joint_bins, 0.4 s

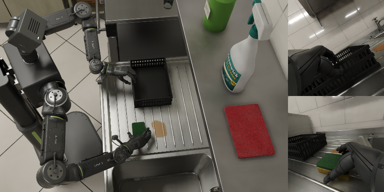R joints 88 122 -120 119 1 17 121, 349 -422 30, 43 66 -61, 90 -39 20, 81, tips 13 -10 103, 18 89 104, 3 90 105, -11 90 102, -24 88 86. L joints 90 7 -113 115 -5 -68 119, 448 -180 79, 44 -51 -74, -68 35 -64, 23, tips 13 -20 104, 18 -54 106, 3 -57 105, -10 -56 102, -23 -56 92. Torso joints 698. Camera 70 -890 1348, 27 41 -87, 86 -51 2

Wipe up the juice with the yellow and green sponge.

128 128 128 128 126 128 130 255 128 128 128 128 128 128 128 128 128 128 128 128 128 128 128 128 128 128 127 128 128 128 37 128 124 128 128 130 127 128 132 128 128 133 128 128 133 128 128
